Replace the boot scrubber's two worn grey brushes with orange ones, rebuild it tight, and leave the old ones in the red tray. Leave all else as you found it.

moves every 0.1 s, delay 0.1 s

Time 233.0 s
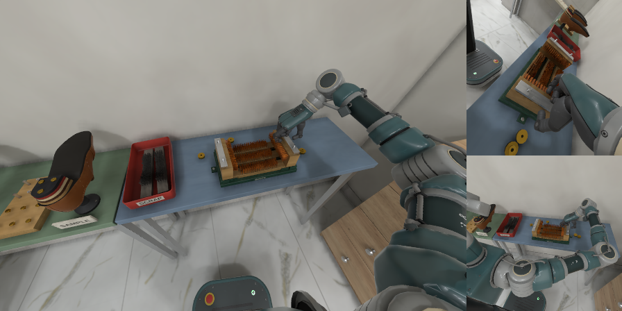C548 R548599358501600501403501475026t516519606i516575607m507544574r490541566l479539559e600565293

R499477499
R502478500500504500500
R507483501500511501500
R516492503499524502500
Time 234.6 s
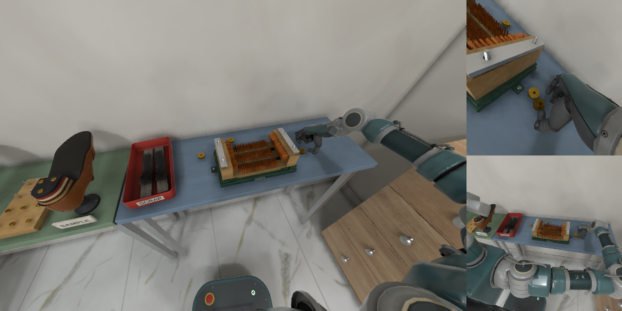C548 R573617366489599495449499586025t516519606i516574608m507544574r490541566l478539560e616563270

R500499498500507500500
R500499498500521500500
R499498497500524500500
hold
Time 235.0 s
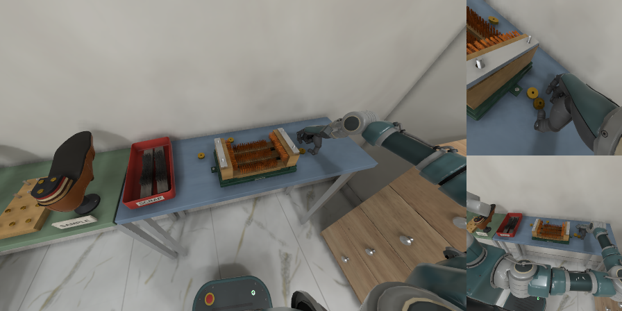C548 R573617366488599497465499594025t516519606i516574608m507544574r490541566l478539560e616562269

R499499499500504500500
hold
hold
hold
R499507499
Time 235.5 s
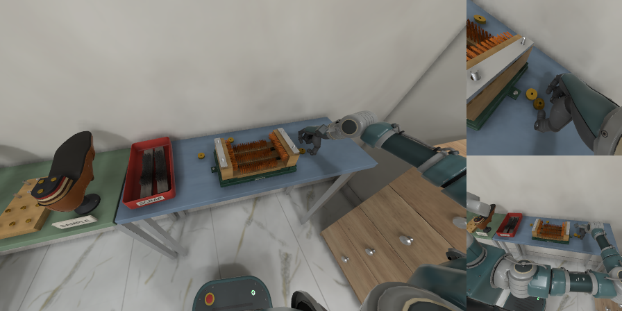C548 R573616366488599498472499596025t516519606i516574608m507544574r490541566l478539560e617562267

R498514499
R498518499
R499516499
R499510499
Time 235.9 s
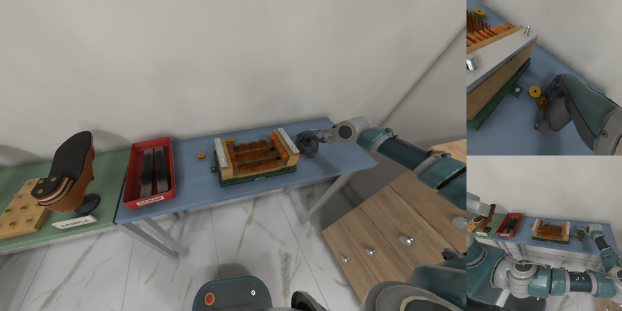C548 R573622366488599497472499596025t516519606i516574608m507544574r490541566l478539560e617563268

R499504499
Rt501500500
R499500499
Rt500502500i500497500
Rt501508500i501492500
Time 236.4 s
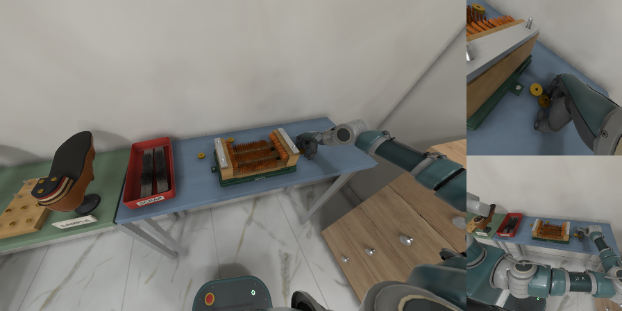C548 R573624366488599498472499596025t517519606i516574607m507544574r490541566l478539560e617564268

Rt501511500i502488500
Ri501495500
Ri500498500
Rt499497500i500498499r500500499
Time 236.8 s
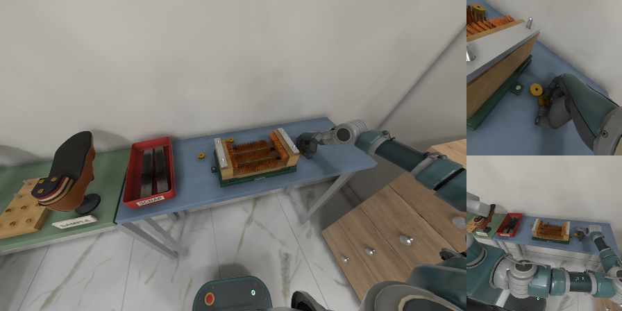C548 R573624366488599497472499596013t517527607i518566608m507544574r490541566l478539560e617564268

Rt499498499i500495498m500500497r500500497l501501498
Ri501495498
R499500499t500503499i501495498m500500497r500500497l501501497
Rt501504499i501495499m500500497r500500497
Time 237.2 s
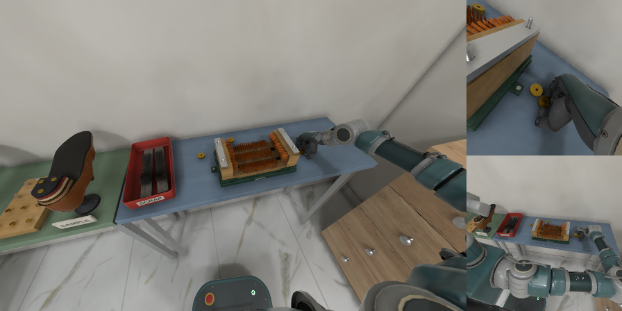C548 R573624366488599497472499596014t517525606i518564607m507544571r490541564l479540558e617564268

Rm500500497l500500498
Rt500503499m500500497r500500497l500500498
Rm500500497l500500498
Rm500500497r500500497l500501498
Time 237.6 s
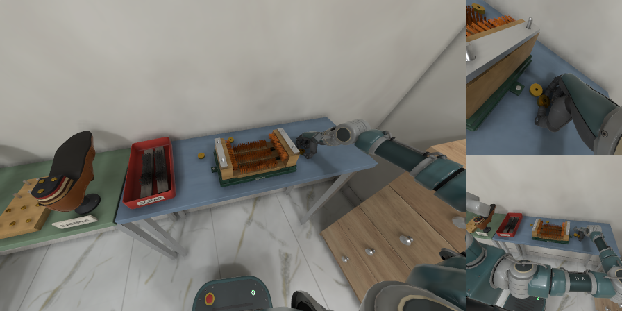C548 R573624366488599498472499596013t518526606i518565608m507544567r490541560l479540555e617564268

hold
R499495500m500500497r500501497l500501498
R499489500500500499500
R503479503503499495500t499501499m500501498l500501498
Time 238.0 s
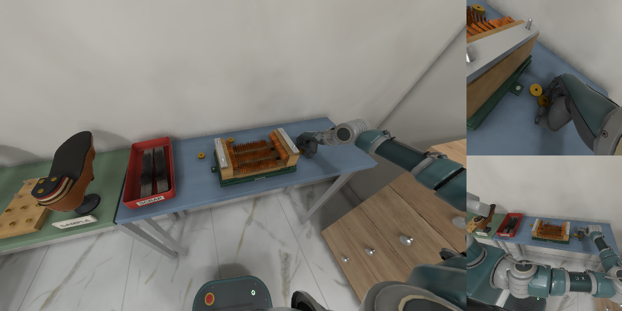C548 R573623366488599497472499596013t518527606i518565608m507544564r490541557l478541553e617564268

R509474508506497489500m500501500r499502499
R519475518512494477500r499501500
R529481528518491465500m500500501
R536490534520490457500t499502498
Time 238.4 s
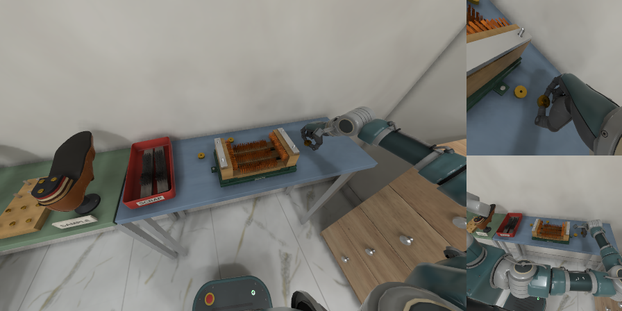C548 R579614372511599510465495594014t518526607i518565608m507545563r490543556l478542551e616562269

R538499535520490454500i501494497e493505514
R535510532517492457500m500500499r500501499
R529515527514494464500t499502499
R517519516509496478500
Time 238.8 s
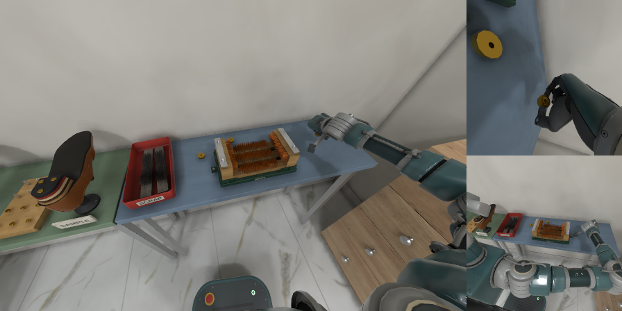C548 R596613387561570537451497587014t518526606i518565608m507545563r490543556l478542551e614564274

R507518506504498489500
R502511500i501495498
R500504499t499500499i500496498m500500501r500499501l501499501
Rm500500503r500499502l501499502
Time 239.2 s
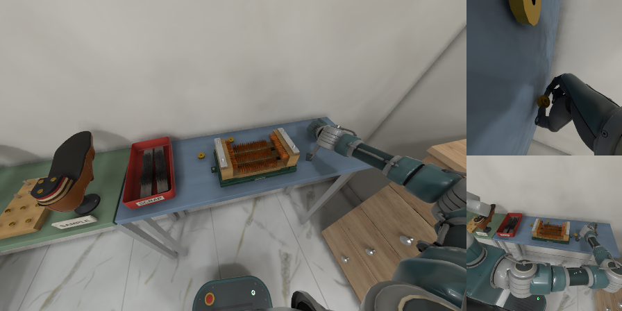C548 R600619391570558542449500586014t518526607i518565608m507545563r490543556l478542551e612569276

Rm500499504r500499503l501499503
hold
R497500497501499500500
R494501496
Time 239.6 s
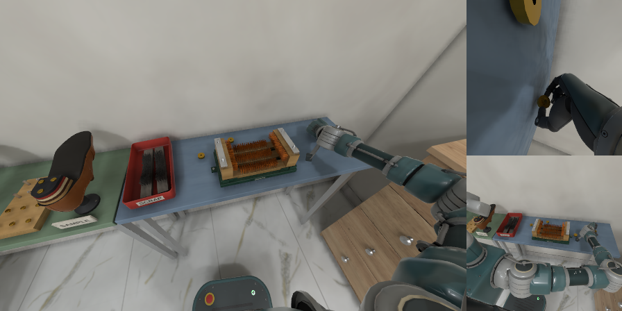C548 R600619391570558542449499586014t517525606i517565608m507544567r490542559l479541554e612569276

R493501495
R492501495i501497499m500500501r500499501
R492501494
R492500494
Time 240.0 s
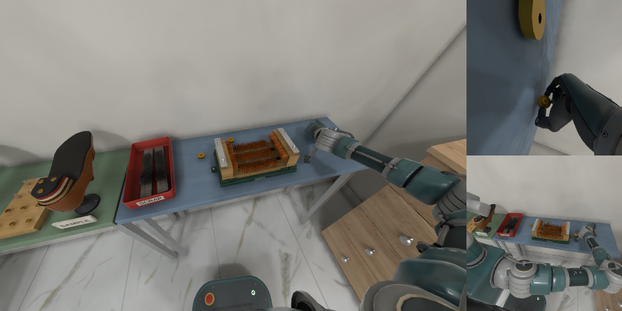C548 R597620389569558543448499585014t517525606i518565608m507544567r490541560l479541554e612569276

R493499495
R493499496
R495499497
hold
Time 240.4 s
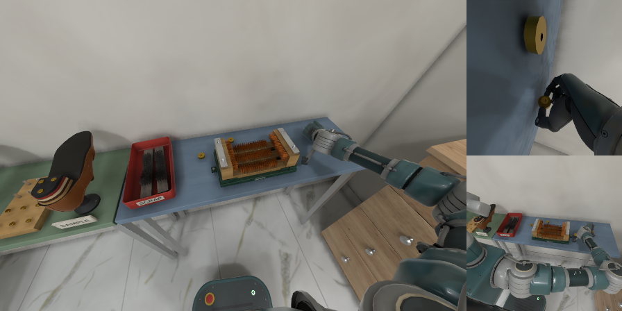C548 R595620387569558543448499585014t517525606i518565608m507544568r490541560l479541554e612569276

hold
hold
Ri500498499
Rt500499500i500499500
Ri500501500
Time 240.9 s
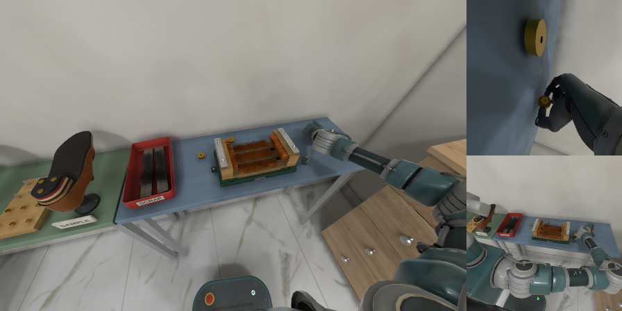C548 R595620387569558543448499585014t517525606i518565608m507544568r490541560l479541554e612570276

Rt500498500i500502500
Rt500498500i500503500
Rt500497500i500503500
Rt499494500i499508499m500500503r500500502l500500502
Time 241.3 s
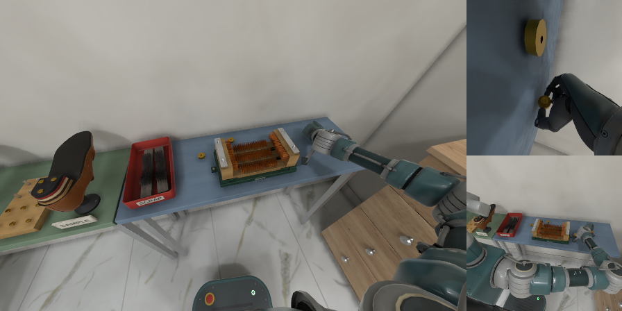C548 R595620387569558543448499585017t517523606i518567608m507544568r490541560l479541554e612569276

Rt499496500m500500504l500499504
Rt500499500i499505500m500500505r500500502
Rr500500502l500499503
Rr500500502
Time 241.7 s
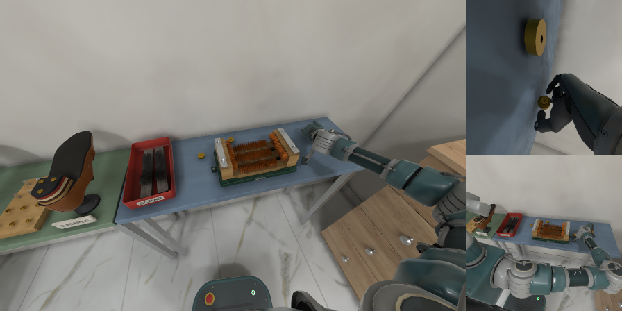C548 R595620387569558543448499585025t516519606i517574607m507544572r490541562l479540557e612569276

Rm500500501r500500502
Rr500500502
hold
Rr500499501
hold
R499494499
R499486499
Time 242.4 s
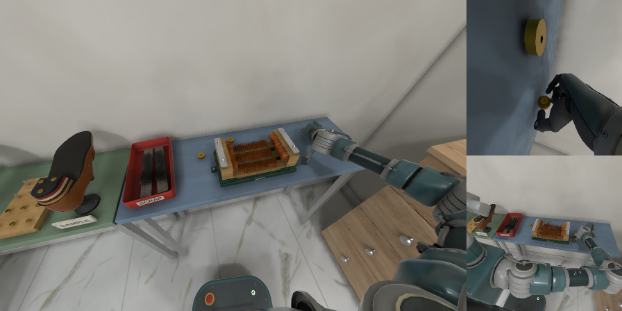C548 R595620387569558543448499585025t517520606i517575608m507543574r490540566l478539559e612569276

R499480499500500501500
R500479499499500502500
R502483500495501508500
R505488502489501518500
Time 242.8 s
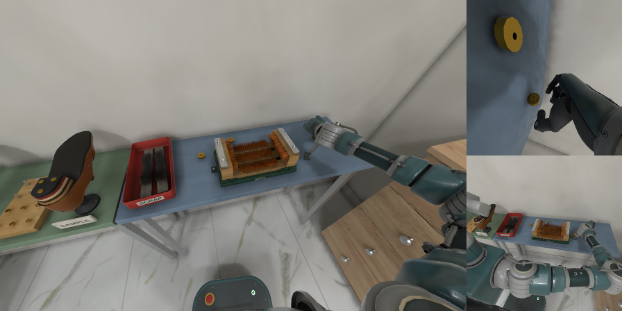C548 R595613387568560542448499585025t517520606i517575608m507543574r490540566l478539559e613567275

R507492504484500526500
R508494505483500530500e496497508
R507497505482500531500e491507513
R507501504482500531500e485515521
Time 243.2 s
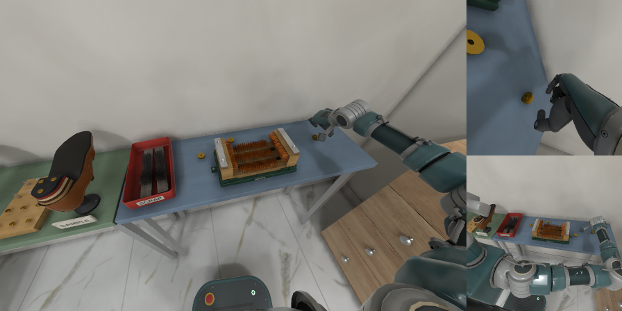C548 R597611389541588525449499586025t517520606i517575608m507543574r490540566l478539559e612564277

R506501504482500530500e479513528
R505503503484499528500
R502501501491499518500
R500499499497500507500
